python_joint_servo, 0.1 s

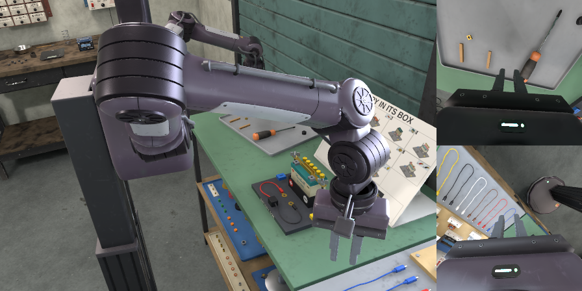R joints 5 131 -14 121 -61 32 62, 355 -429 294, 0 0 -100, -87 50 1, 21. L joints 102 73 -127 79 -66 8 -52, 438 522 93, 0 -1 -100, 52 -85 1, 19. Torso joints 840. Base. Camera 102 -843 814, 11 84 -52, 98 -17 -8
right.servo_j([0.088, 2.291, -0.238, 2.105, -1.065, 0.550, 1.079])
right.gripper.move(0.021)
left.servo_j([1.785, 1.278, -2.214, 1.385, -1.151, 0.148, -0.906])
left.gripper.move(0.019)
torso.move(0.840)
base.move(0.000, 0.000, 0.000)

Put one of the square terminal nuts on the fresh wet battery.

right.servo_j([0.091, 2.294, -0.236, 2.104, -1.068, 0.556, 1.078])
left.servo_j([1.699, 1.274, -2.169, 1.207, -1.136, 0.199, -0.910])
torso.move(0.838)
